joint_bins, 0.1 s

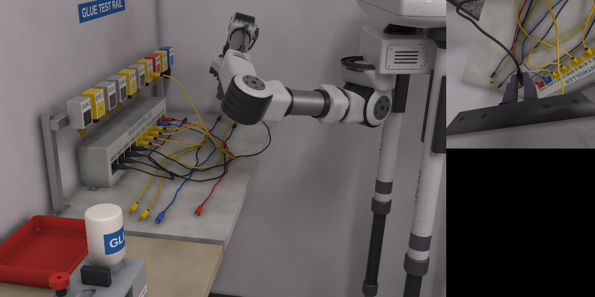R joints -37 98 65 128 -97 -88 -42, 595 -227 164, 24 -30 -92, 78 62 0, 12. Torso joints 573. Base. Camera 588 1285 573, 1 -93 -36, -100 0 -1

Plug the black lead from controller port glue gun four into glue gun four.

119 129 126 122 127 125 131 1 128 128 128 128
